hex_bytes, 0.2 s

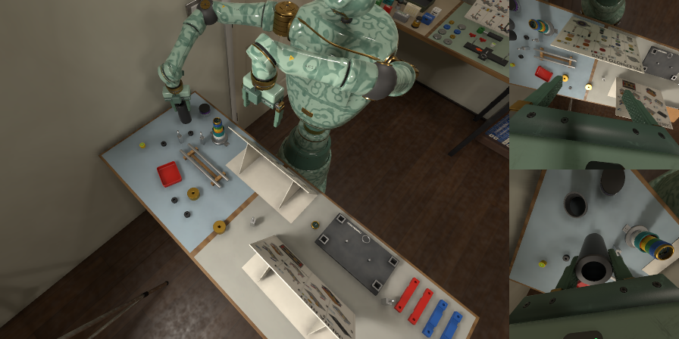R -312 973 859, 2 100 0, 100 -2 9, 51. L 36 647 561, 0 100 0, 76 0 -65, 110. Base. Camera 1941, 2 87 49, 100 -2 0

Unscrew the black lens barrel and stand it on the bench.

88C62F9428158057EDA13800800800800800800000800800800
